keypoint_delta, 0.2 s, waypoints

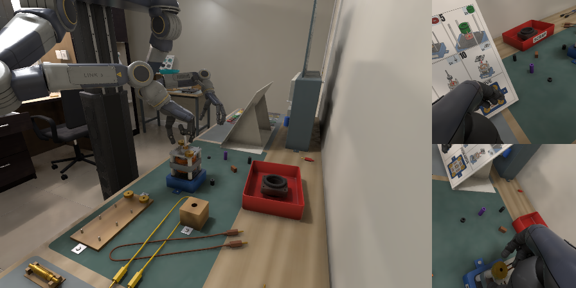R -107 265 664, 0 100 0, 96 0 29, 27, tips 18 17 125, 15 74 125, 7 43 74, -10 40 66, -21 39 59. L -25 299 1014, -24 91 -35, -82 0 57, 95, tips 15 8 124, 21 -101 126, 4 -102 125, -13 -102 121, -28 -100 105. Base. Camera 1202, 1 39 92, 100 -2 0

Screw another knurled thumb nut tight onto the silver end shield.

R516500516511500504488499497t498502500i500500500m500500500r500500500l500500500 L500500500497500501506501498t500500500m500500500r500500500l500499500 B500500500
